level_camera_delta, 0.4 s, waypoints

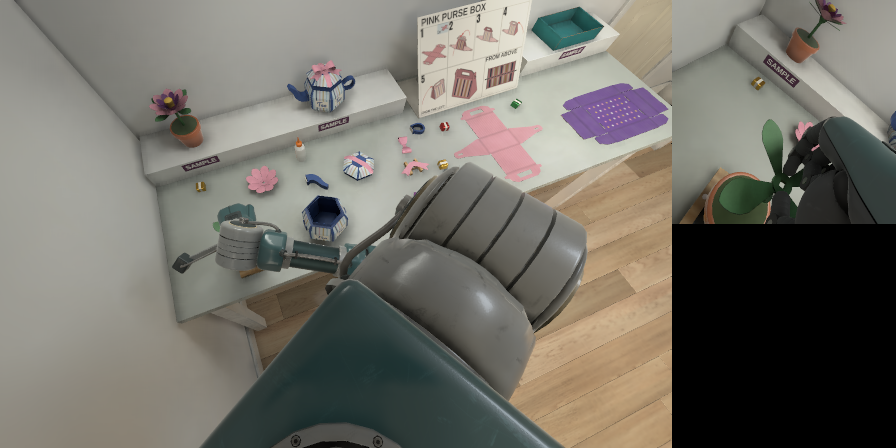R -231 652 272, -5 100 4, -43 -5 90, 8, tips 17 30 106, 18 63 108, 6 44 66, -10 41 59, -22 41 53. Base. Head -50 65. Camera 803, 0 91 42, 100 0 0

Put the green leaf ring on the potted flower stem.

R501502499499500499498t500501500i501496498m500500500r500500500l501500500 B500500500
